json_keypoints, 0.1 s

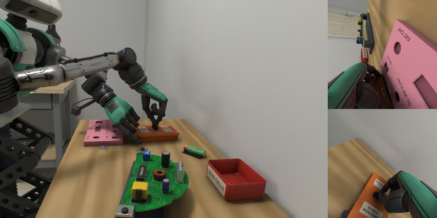R 560 -246 856, -1 0 -100, 99 14 -1, 0, tips 17 53 119, 17 62 124, 7 44 68, -10 41 61, -21 40 55. L 503 -258 811, 66 9 -74, -13 99 -1, 57, tips 13 4 125, 13 -91 126, 6 -45 63, -10 -43 56, -22 -41 51. Base. Camera 437 -944 1071, 22 95 -23, 98 -21 6
{"right": {"points": [561.0, -245.7, 976.2, 550.3, -247.7, 856.3, 570.1, -245.0, 856.1], "thumb": [16.6, 53.2, 119.3], "index": [16.5, 62.5, 124.2], "middle": [6.8, 43.5, 68.5], "ring": [-10.0, 40.5, 60.7], "little": [-20.8, 39.5, 55.0]}, "left": {"points": [423.0, -268.2, 900.0, 497.4, -220.0, 810.6, 507.6, -295.9, 811.0], "thumb": [13.3, 3.9, 125.0], "index": [13.1, -90.8, 125.7], "middle": [6.4, -44.7, 63.1], "ring": [-10.1, -43.2, 56.3], "little": [-21.5, -41.3, 51.3]}, "base": [0.0, 0.0, 0.000]}

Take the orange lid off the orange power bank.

{"right": {"points": [560.7, -245.1, 974.7, 549.4, -247.0, 854.8, 569.2, -244.3, 854.6], "thumb": [15.6, 44.1, 122.3], "index": [15.5, 63.5, 124.7], "middle": [6.8, 43.4, 66.2], "ring": [-10.0, 41.0, 57.8], "little": [-20.9, 40.0, 53.4]}, "left": {"points": [425.3, -267.3, 897.4, 500.4, -226.4, 807.7, 508.8, -287.4, 808.1], "thumb": [16.9, -37.5, 124.6], "index": [17.5, -51.0, 119.9], "middle": [6.4, -44.8, 63.2], "ring": [-9.9, -43.2, 56.5], "little": [-21.1, -41.3, 51.4]}, "base": [-0.1, -0.2, 0.000]}
